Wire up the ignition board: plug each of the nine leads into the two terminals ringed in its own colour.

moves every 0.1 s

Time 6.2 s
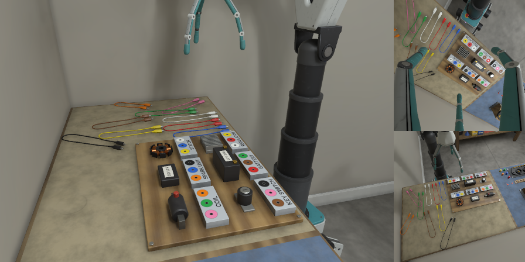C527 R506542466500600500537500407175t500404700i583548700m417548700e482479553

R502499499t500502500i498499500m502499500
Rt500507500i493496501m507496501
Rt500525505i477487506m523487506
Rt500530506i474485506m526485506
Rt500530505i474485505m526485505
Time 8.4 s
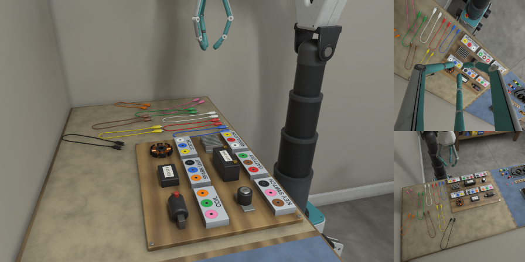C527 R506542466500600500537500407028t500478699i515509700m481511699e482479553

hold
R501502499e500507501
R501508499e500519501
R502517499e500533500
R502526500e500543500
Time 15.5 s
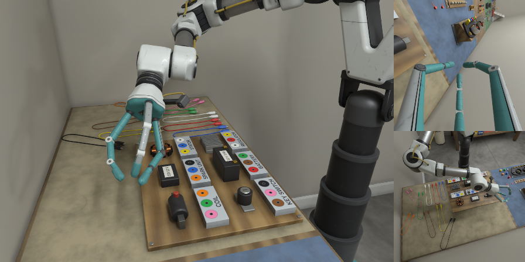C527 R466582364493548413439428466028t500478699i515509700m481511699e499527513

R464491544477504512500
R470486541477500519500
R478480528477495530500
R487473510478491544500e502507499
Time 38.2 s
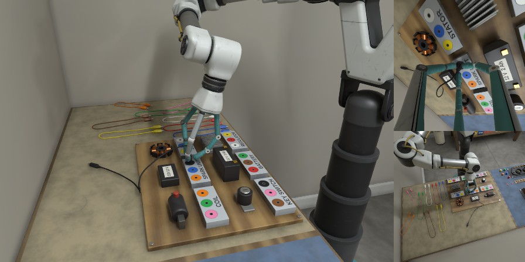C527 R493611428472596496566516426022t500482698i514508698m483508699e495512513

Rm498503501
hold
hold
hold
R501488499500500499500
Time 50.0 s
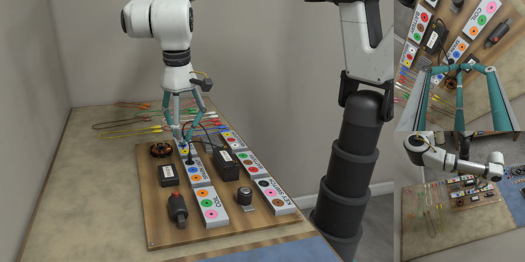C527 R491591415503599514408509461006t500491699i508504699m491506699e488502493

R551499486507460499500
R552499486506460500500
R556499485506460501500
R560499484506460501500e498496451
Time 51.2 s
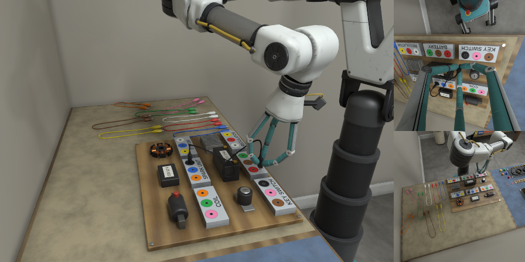C527 R537600402483596522470517406006t500491699i508504699m491506699e489508448

R509511498
hold
hold
hold
hold
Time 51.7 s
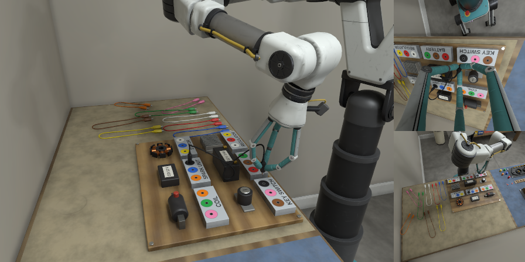C527 R539602402483596522470517406006t500491699i508504699m491506699e490510446

hold
R504506501499499499500
R507513502499499498500
R507517502
R505516501
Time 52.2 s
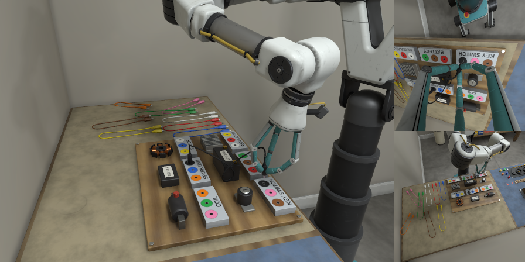C527 R540606403485596521471516406006t500491699i508504699m491506699e490512447

R503513500
R502510500
R502508499
R501507499
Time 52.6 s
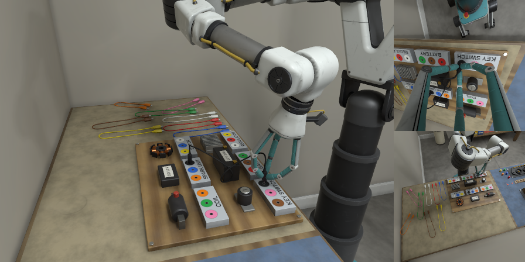C527 R540610403485597521472516406006t500491699i508504699m491506699e491514446

R501505499
Rt500514494i483491492m518488492
Rt500516493i481490491m521487490
Rt500518493i479488490m523486489
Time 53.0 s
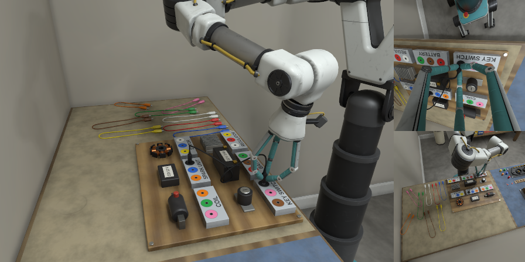C527 R540611402485597521472516406006t500492699i508504698m491506699e491515446

Rt500519493i478487490m524485489
hold
R502503501t500518493
R501506501
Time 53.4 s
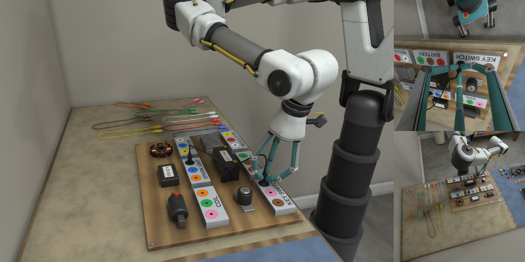C527 R540611402485597521472516406006t500492698i508504698m491506699e491515446

R501508501
R501509500
R501509501
R501508501
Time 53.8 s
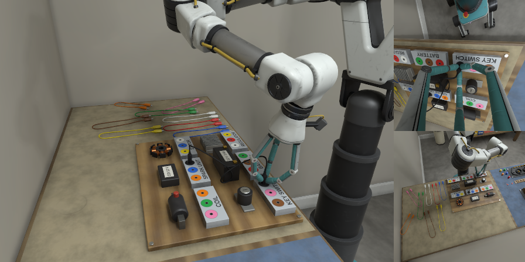C527 R541612402485597521472516406006t500492699i507504698m491506699e491516446

hold
hold
R501500500
R501497500
R501496500
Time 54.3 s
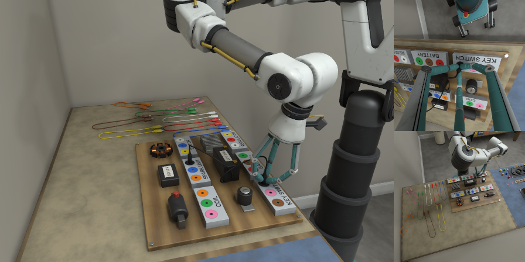C527 R541612403485597521472516406006t500492699i508504698m491506699e491516446

hold
Rt500516494i481490491m520488491
R501498500t500518494i478488490m523486490
Rt500518493i477487489m524485489
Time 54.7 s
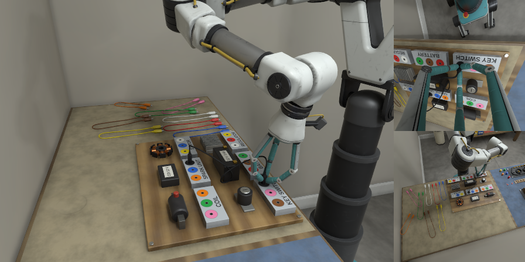C527 R540612403485597521471516406006t500492699i508504699m491506699e491516446

hold
Rt500496499i504503499m496503499
hold
Rt500496499i504503499m495503499
Rt500495499i506503499m494503499
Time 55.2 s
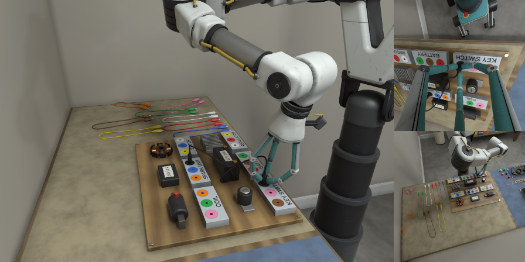C527 R540612403485597521471516406014t500488698i511507698m487509698e491516446

Rt500492501i505503501m493503501
Rt500492502i503502502
Rt500494502
Rm499500501
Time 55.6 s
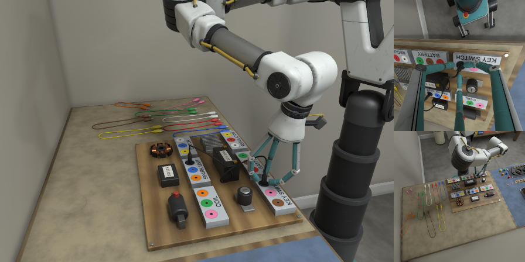C527 R540612403485597521472516406029t500479699i516509699m481512699e491516446

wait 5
R501500500
hold
hold
R501488500
R501476500499500499500
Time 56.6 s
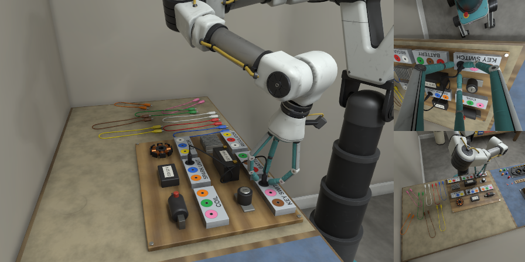C527 R540610403485597521472516406029t500478699i516509699m480512700e491515447

R501459501497502498500
R499448503495506496500
R494441509492516495500
R488441516491526495500
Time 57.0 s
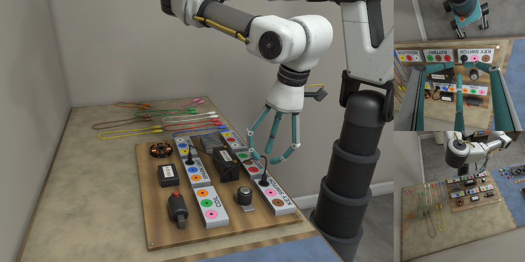C527 R539594404491598516463512408029t500478699i516509699m480512700e488507454

R481451525490533495500
R475463531489536496500
R472477536489538497500
R472486538490539498500
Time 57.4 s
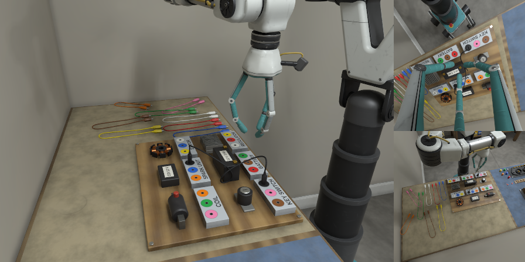C527 R532583413500600505429504430029t500478699i516509699m480512700e486502481

R473493537491539499500
R474497536491539501500
R475499534492539502500e527498575
R476499533492540503500e530495571
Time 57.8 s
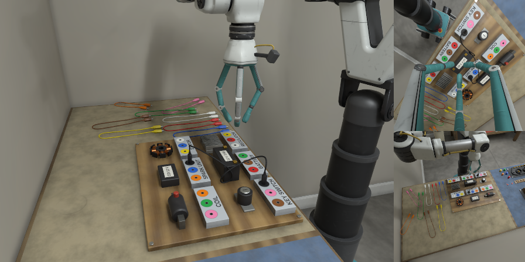C527 R522582425500600494406498467029t500478699i516509699m480512700e492502509

R477499532494540503500
R478499531494540504500
R479498530496540504500
R478498530497541504500
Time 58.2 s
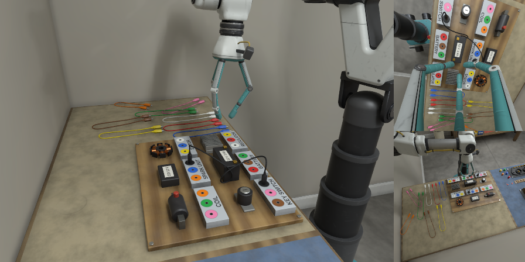C527 R514582435492599490401493513029t500478699i516509699m480512700e502501527

R478499529498542502500
R478499529499543501500
R478499528500543501500
R478499528500543501500
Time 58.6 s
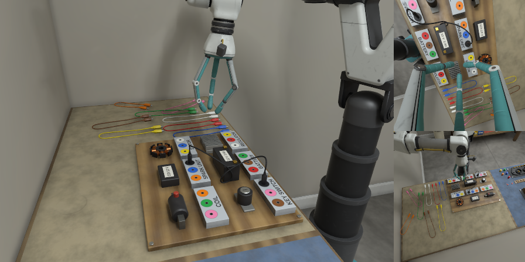C527 R506582445487599494419493558029t500478699i516509699m480512700e509501536

R478499528500542501500
R478499527500542500500e517496518
R478498527500543500500
R478499527500543500500
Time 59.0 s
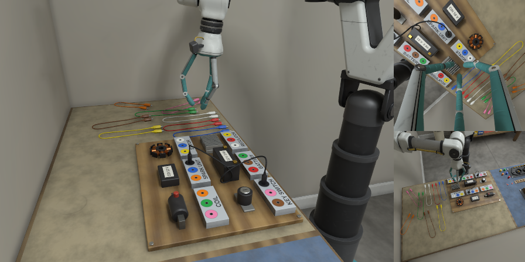C527 R498581455485599500455493589029t500478699i516509699m480512700e514500541

R478499527501543501500
R478499527501543501500
R477498527501543500500
R477498527500543500500
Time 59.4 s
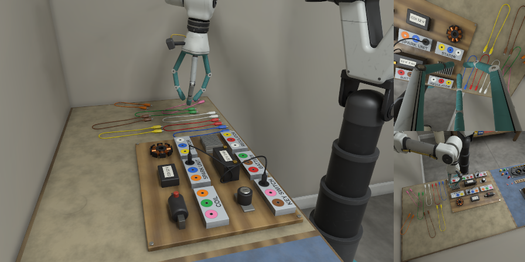C527 R490582464487599508502492600029t500478699i516509699m480512700e517500544

R476498528500542500500
R476499528500542501500
R476499529500542501500
R476499529500543501500
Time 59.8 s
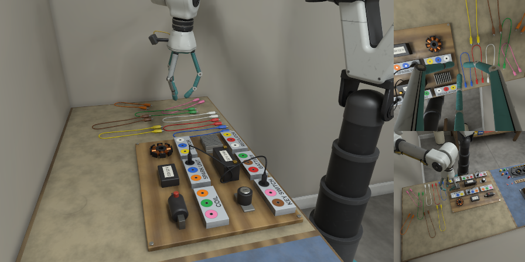C527 R482582474492599512549493587029t500478699i516509699m480512700e520500547

R476498530500543500500
R475498530500543500500
R474498531500543500500
R474499532501542501500
